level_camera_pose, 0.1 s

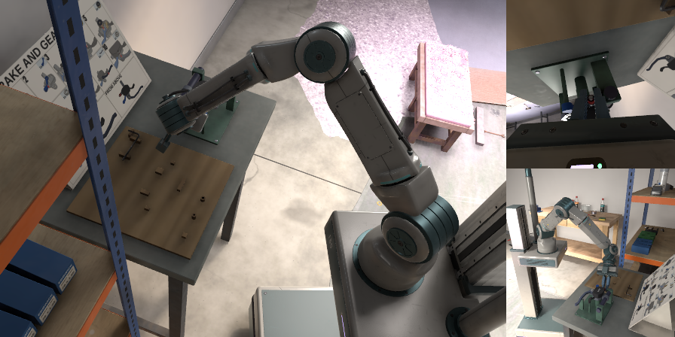R -42 931 839, 8 72 69, -93 -19 30, 11. Base. Camera 1861, 11 80 58, 99 -14 0
R490733460508572569407481530011 B500500500

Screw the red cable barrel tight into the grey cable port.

R491733460495568573413461531000
